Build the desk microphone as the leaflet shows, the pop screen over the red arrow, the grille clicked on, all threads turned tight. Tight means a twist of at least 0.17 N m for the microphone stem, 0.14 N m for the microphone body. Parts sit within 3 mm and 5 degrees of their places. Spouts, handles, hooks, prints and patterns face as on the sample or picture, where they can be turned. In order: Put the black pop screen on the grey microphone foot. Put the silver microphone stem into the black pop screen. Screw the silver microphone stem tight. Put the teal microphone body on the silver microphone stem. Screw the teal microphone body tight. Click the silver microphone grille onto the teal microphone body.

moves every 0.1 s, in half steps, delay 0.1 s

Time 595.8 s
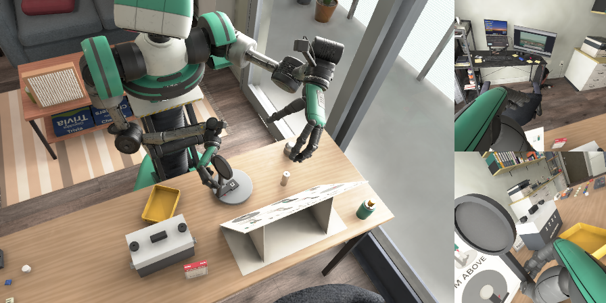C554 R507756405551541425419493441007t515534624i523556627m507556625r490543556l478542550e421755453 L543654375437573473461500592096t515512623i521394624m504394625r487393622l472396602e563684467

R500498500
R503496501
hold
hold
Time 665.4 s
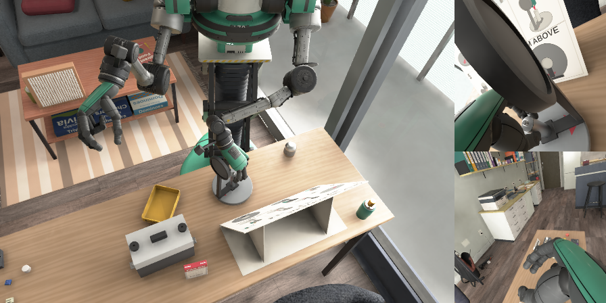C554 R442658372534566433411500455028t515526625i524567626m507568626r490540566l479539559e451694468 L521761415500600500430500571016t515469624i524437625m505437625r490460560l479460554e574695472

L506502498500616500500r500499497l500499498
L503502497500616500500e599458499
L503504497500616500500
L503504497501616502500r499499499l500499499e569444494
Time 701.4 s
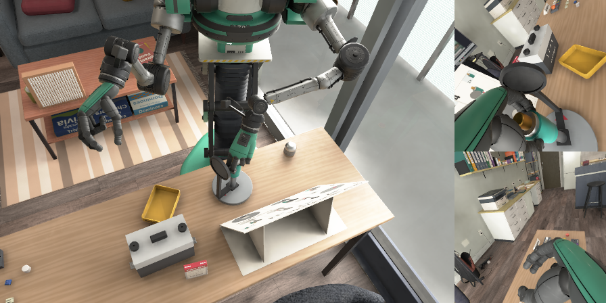C554 R442658371534566433411500455028t515526625i524567626m507568626r490540566l479539559e451694468 L522739415500600500539500592039t515480624i524426625m506427625r490457556l478458551e609671468

L503498501499462498500
L501498502499462498500
L502498499500462500500e475508491
L500498500500460500500
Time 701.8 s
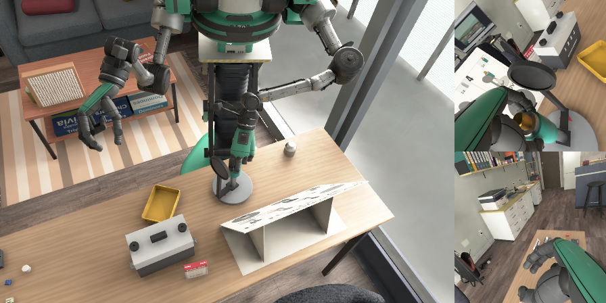C554 R442658371534566433411500455028t515526625i524567626m507568626r490540566l479539559e451694468 L522739415500600500513500599039t515480624i524426625m506427625r490457556l478458551e605674467

L502498499499462498500
L501498502500472500500
L501500502500484500500
hold
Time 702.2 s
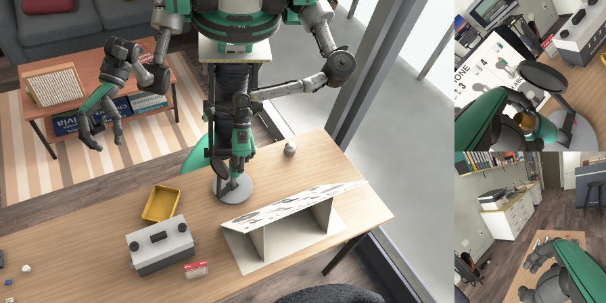C554 R442658371534566433411500455028t515526625i524567626m507568626r490540566l479539559e451694468 L522739415500600500488500599039t515480624i524426625m506427625r490457556l478458551e600676466

hold
hold
L498498501
hold
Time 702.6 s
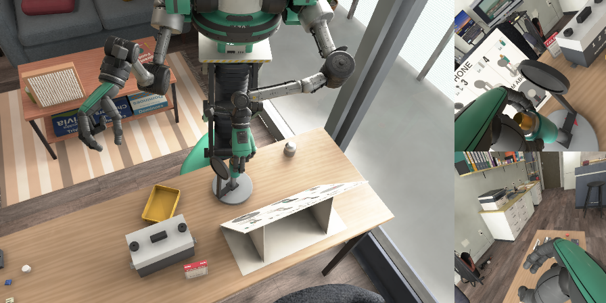C554 R442658371534566433411500455028t515526625i524567626m507568626r490540566l479539559e451694468 L522739415500600500485500599039t515480624i524426625m506427625r490457556l478458551e599676466

L498498501
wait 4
L500500500
L500502500
L501504502
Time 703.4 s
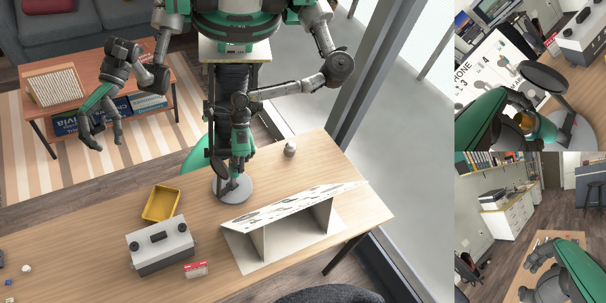C554 R442658371534566433411500455028t515526625i524567626m507568626r490540566l479539559e451694468 L522739415500600500485500599039t515480624i524426625m506427625r490457556l478458551e599676466

hold
L501504502
hold
L498502501
L501500502
L501498502
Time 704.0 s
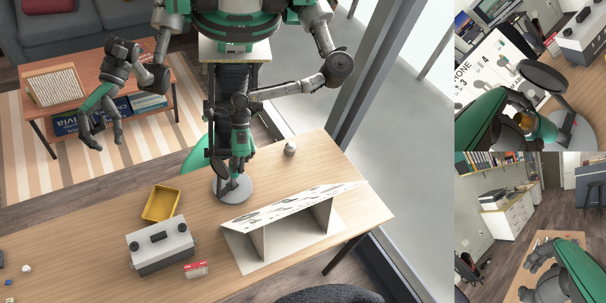C554 R442658371534566433411500455028t515526625i524567626m507568626r490540566l479539559e451694468 L522739415500600500485500599039t515480624i524426625m506427625r490457556l478458551e599677466

hold
L502496499
hold
L501498497
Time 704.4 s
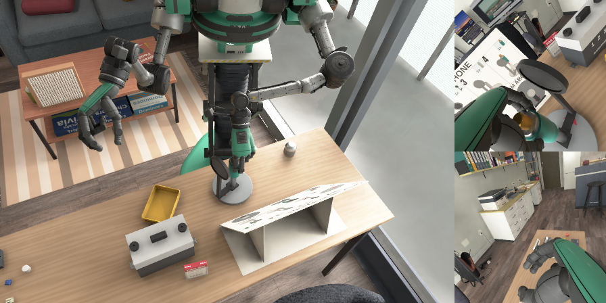C554 R442658371534566433411500455028t515526625i524567626m507568626r490540566l479539559e451694468 L522739415500600500485500599039t515480624i524426625m506427625r490457556l478458551e599677466

L499500498
hold
L498502501
hold
L501502502
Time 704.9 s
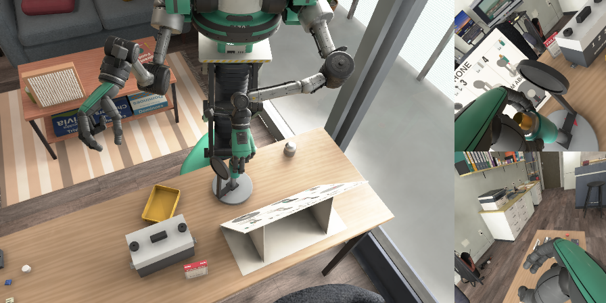C554 R442658371534566433411500455028t515526625i524567626m507568626r490540566l479539559e451694468 L522739415500600500485500599039t515480624i524426625m506427625r490457556l478458551e599677466

hold
L499500503
L496498502
hold
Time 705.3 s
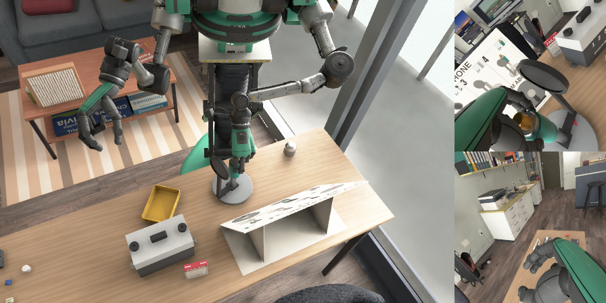C554 R442658371534566433411500455028t515526625i524567626m507568626r490540566l479539559e451694468 L522739415500600500485500599039t515480624i524426625m506426625r490457556l478458551e599677466

L496496502
L499496503
L500496504
L503494503
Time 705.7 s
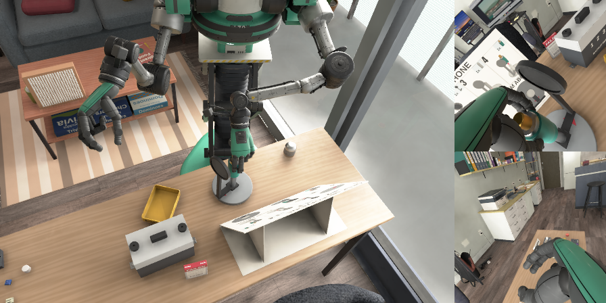C554 R442658371534566433411500455028t515526625i524567626m507568626r490540566l479539559e451694468 L522739415500600500485500599039t515480624i524426625m506427625r490457556l478458551e599677466

hold
L502498499
hold
L501502502
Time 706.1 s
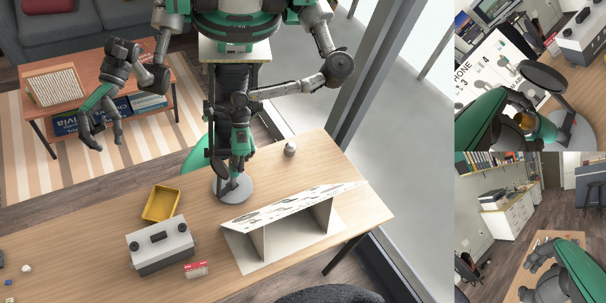C554 R442658371534566433411500455028t515526625i524567626m507568626r490540566l479539559e451694468 L522739415500600500485500599039t515480624i524426625m506427625r490457556l478458551e599677466

L501502502
L500502500
L500502500
hold
L500504500
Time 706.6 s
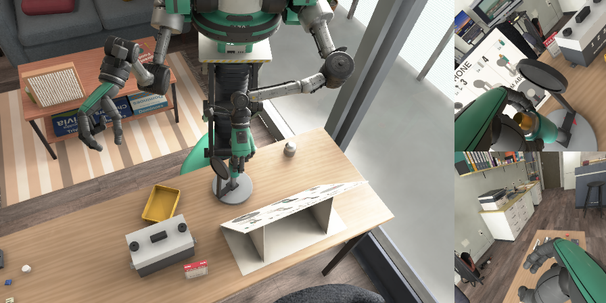C554 R442658371534566433411500455028t515526625i524567626m507568626r490540566l479539559e451694468 L522739415500600500485500599039t515480624i524426625m506427625r490457556l478458551e599677466

L500502500
L503498501
hold
L502500499
